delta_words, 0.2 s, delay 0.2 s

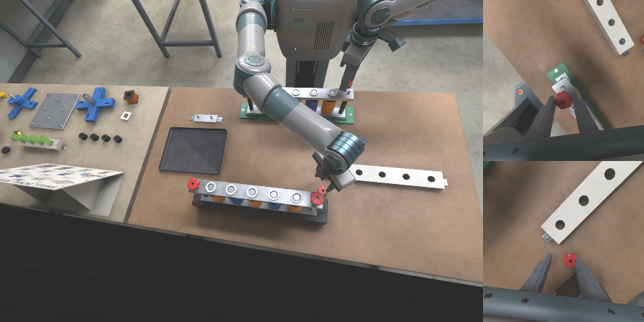R 162 783 237, 0 100 1, 46 1 -89, 52. L 256 657 544, -1 100 -1, -59 -1 -81, 36. Base. Camera 844, -15 91 39, 99 16 0

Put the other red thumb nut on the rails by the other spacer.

R down 16 near 21 tipnear 1 ccw 2 L left 1 tipaway 0 close 10 B500500500
